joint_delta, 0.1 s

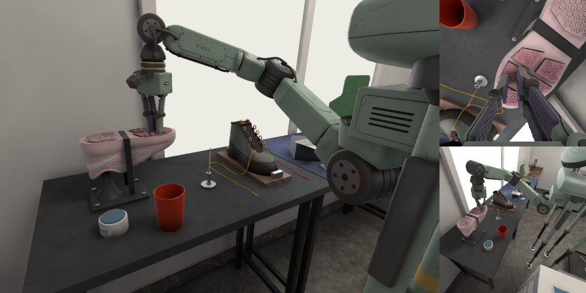R joints 12 115 -76 82 -67 105 -45, 660 293 205, 2 1 -100, 85 53 2, 13. Torso joints 538. Base. Camera 15 479 383, 80 -50 -34, -52 -85 3

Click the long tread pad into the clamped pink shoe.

R494504497490506510496499 T498 B500500500
